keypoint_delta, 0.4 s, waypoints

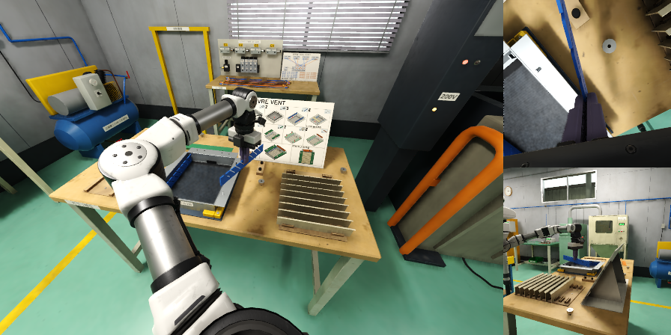R -27 411 554, -2 100 -3, 83 0 -55, 3. Base. Head 0 39. Camera 551, 0 63 78, 100 0 0

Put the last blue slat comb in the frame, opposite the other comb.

R415508493502500486499500503 B500500500
